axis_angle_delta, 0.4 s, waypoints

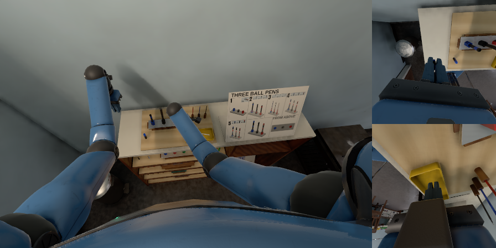R 531 -94 54, -5 -37 -93, 99 -15 0, 3. L 635 281 199, 0 -1 -100, -23 -97 1, 9. Base. Camera 98 -9 859, 52 -7 -85, -13 -99 0

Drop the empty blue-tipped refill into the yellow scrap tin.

right position: 0.0 0.0 -0.5; rotation: 0.28 -0.83 0.47 0.2; gripper: 2.1
left position: 0.0 0.0 0.0; gripper: 0.0
base: 0.0 0.0 0.0
